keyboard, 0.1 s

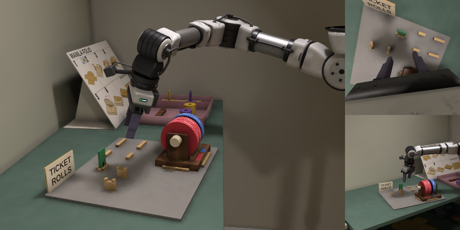R -116 301 858, -32 94 12, -19 -19 97, 53. Camera 429, -1 30 95, 100 2 0

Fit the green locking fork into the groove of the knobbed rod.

> a9 f2 w1 k1 e3 j1
